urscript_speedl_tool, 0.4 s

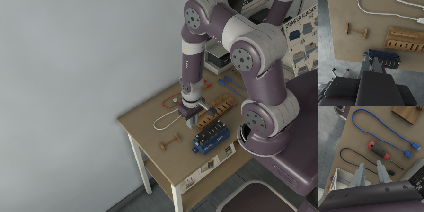R 407 836 977, 1 100 -4, -97 2 24, 34. L 44 811 655, -1 100 1, 81 0 59, 13. Base. Camera 940, -8 73 68, 99 11 0

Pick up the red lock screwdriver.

speedl(in_tool([-0.038, 0.088, 0.019, 0.02, 0.03, -1.04]), a=5) # right
rq_move(162) # right
speedl(in_tool([0.020, -0.007, -0.001, 0.00, 0.00, 0.00]), a=5) # left
rq_move(219) # left
set_base([0.000, 0.000, 0.000])
